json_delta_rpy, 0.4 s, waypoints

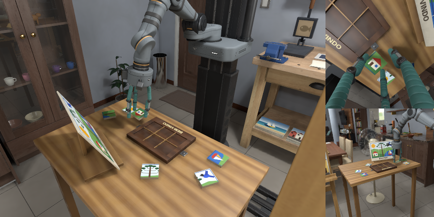R 684 54 58, 16 -6 -99, 99 1 16, 68. Base. Camera 1179 677 555, -62 -59 -52, -68 73 -1

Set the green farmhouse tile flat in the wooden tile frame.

{"arm": {"position": {"x": 0.2, "y": -0.4, "z": 0.3}, "grip": 0.49}, "base": {"forward": 0.0, "left": 30.1, "turn_left": 0.0}}
